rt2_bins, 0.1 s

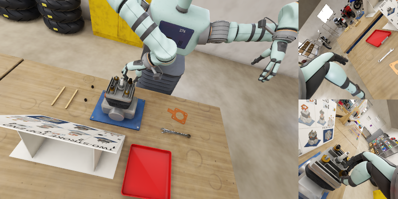R 451 -161 227, 1 -7 -100, -5 -100 6, 23, tips 12 21 105, 20 57 106, 6 57 105. L 391 329 397, 0 0 -100, -100 0 0, 81, tips 13 10 103, 18 -89 104, 3 -90 105. Base. Camera 868 -106 665, -60 8 -79, -14 97 20

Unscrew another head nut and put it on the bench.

0 128 128 128 132 126 86 186 128 129 128 128 128 128 128 128 128 128 128 128 128 128 128 0 128 128 128 128 128 128 128 128 128 128 128 128
